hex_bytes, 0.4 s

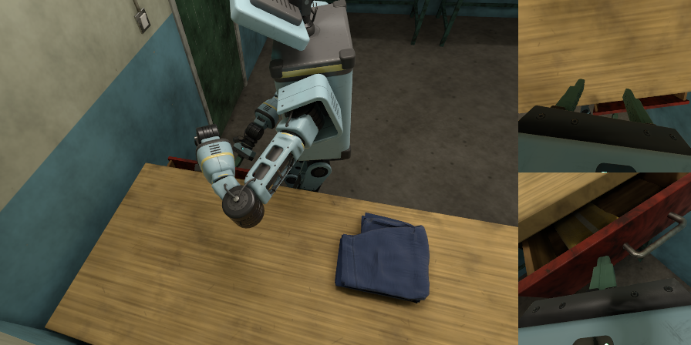R -235 1162 892, -54 57 -61, -75 0 66, 0. L -256 908 659, -8 99 -11, -81 0 58, 70. Base. Camera 1893, -8 80 59, 100 10 0

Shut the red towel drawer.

89C7838D6800800800FFF8008008008008008005C4800800800
